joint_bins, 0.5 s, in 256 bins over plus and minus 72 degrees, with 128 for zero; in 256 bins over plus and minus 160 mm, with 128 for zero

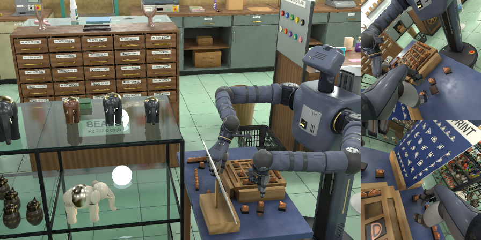R joints 90 24 -92 94 62 -62 51, 594 2 869, 0 1 -100, 90 44 0, 26, tips 15 26 124, 23 67 126, 6 67 126, -10 40 66, -21 39 60. L joints 93 44 -90 70 128 -95 -92, 540 242 904, -2 1 -100, 51 86 0, 28, tips 15 -25 124, 24 -69 126, 7 -68 125, -10 -40 66, -21 -39 60. Torso joints 575. Camera 1412 1379 1828, -38 -83 -41, -91 42 0

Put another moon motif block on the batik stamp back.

128 128 128 128 128 128 128 69 128 128 128 128 128 128 128 128 128 128 128 128 128 128 128 129 127 122 124 133 133 156 75 128 128 128 128 128 128 128 128 128 128 128 128 128 128 128 127
